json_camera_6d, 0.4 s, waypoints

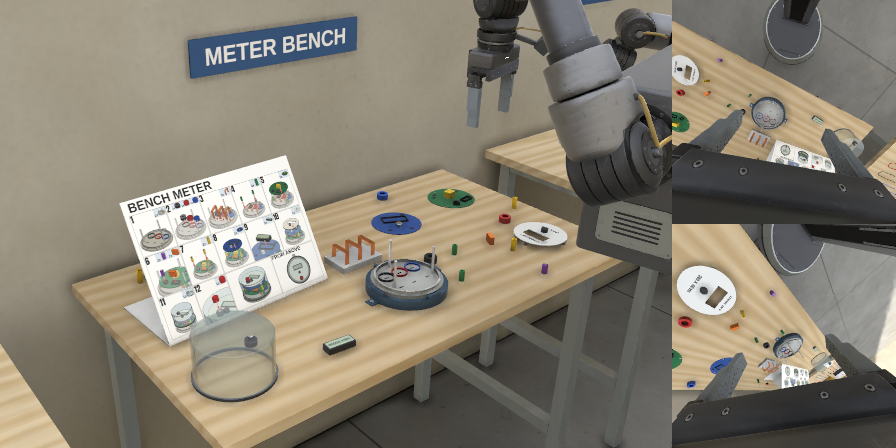R 562 -194 1777, -41 91 1, 23 11 -97, 110. L 283 -206 1417, -1 90 43, -62 34 -71, 110. Base. Camera 893, 1 -90 -43
{"right": {"position": [0.562, -0.194, 1.777], "rotation": [0.883, 0.397, 0.250, 0.226, 0.108, -0.968], "gripper": 0.110}, "left": {"position": [0.283, -0.206, 1.417], "rotation": [0.788, 0.275, -0.550, -0.615, 0.336, -0.713], "gripper": 0.110}, "base": [0.000, 0.000, 0.000]}

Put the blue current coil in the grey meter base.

{"right": {"position": [0.500, -0.164, 1.751], "rotation": [0.732, 0.242, 0.637, 0.610, 0.183, -0.771], "gripper": 0.110}, "left": {"position": [0.283, -0.206, 1.417], "rotation": [0.788, 0.275, -0.551, -0.615, 0.337, -0.713], "gripper": 0.110}, "base": [0.000, 0.000, 0.000]}
